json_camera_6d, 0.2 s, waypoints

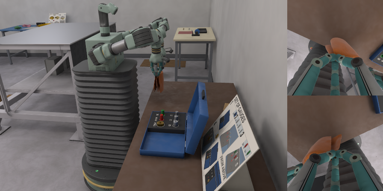R 89 -142 1632, 6 87 49, -94 21 -27, 0, tips 0 -6 147, 5 4 146, -10 6 147. L 113 -192 1743, 2 95 31, 75 19 -63, 1, tips 0 8 146, 6 -1 147, -10 -6 147. Base. Camera 735, -4 -91 -40
{"right": {"position": [0.089, -0.142, 1.632], "rotation": [0.334, 0.446, -0.831, -0.941, 0.210, -0.265], "gripper": 0.000, "thumb": [0.000, -0.006, 0.147], "index": [0.005, 0.004, 0.146], "middle": [-0.010, 0.006, 0.147]}, "left": {"position": [0.113, -0.192, 1.743], "rotation": [0.656, -0.245, 0.714, 0.755, 0.186, -0.629], "gripper": 0.001, "thumb": [0.000, 0.008, 0.146], "index": [0.006, -0.001, 0.147], "middle": [-0.010, -0.006, 0.147]}, "base": [0.000, 0.000, 0.000]}

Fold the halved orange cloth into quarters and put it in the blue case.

{"right": {"position": [0.089, -0.142, 1.632], "rotation": [0.333, 0.446, -0.831, -0.941, 0.209, -0.265], "gripper": 0.011, "thumb": [0.000, 0.012, 0.136], "index": [-0.014, -0.008, 0.131], "middle": [0.012, -0.007, 0.132]}, "left": {"position": [0.113, -0.192, 1.743], "rotation": [0.656, -0.245, 0.714, 0.755, 0.186, -0.629], "gripper": 0.011, "thumb": [0.000, -0.006, 0.138], "index": [-0.017, 0.010, 0.131], "middle": [0.011, 0.007, 0.132]}, "base": [0.000, 0.000, 0.000]}
